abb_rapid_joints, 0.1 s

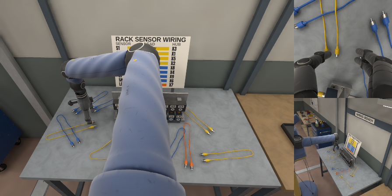R joints 88 6 -112 74 -69 4 145, 825 94 46, -1 0 -100, 97 25 -1, 71, tips 0 -46 176, 15 47 178, -15 47 178. Torso joints 839. Base. Camera 157 -264 853, 72 -1 -70, -2 -100 0
MoveAbsJ [88.1,5.7,-111.6,74.0,-68.6,4.2,145.0], vmax, fine, tool0;
g_MoveTo 70.7;
Set_thumb [0.0,-46.4,176.1];
Set_index [15.2,46.8,177.8];
Set_middle [-15.2,46.8,177.8];
Set_torso [839.2];
Set_base [0.0,0.0,0.0];

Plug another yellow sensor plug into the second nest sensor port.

MoveAbsJ [87.2,4.8,-111.8,72.6,-68.2,3.7,144.8], vmax, fine, tool0;
g_MoveTo 70.3;
Set_thumb [0.0,-46.5,175.9];
Set_index [15.2,46.5,178.2];
Set_middle [-15.2,46.7,178.5];
